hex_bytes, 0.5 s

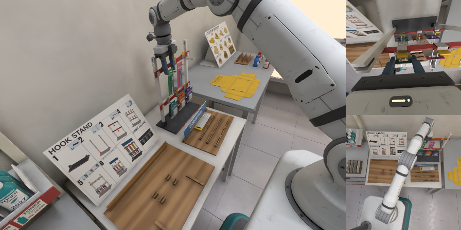R -42 335 734, 9 99 -6, 57 0 82, 45. Base. Camera 1415, -5 64 76, 100 8 0

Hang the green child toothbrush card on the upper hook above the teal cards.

82C7FE80F8038558007C4800800800
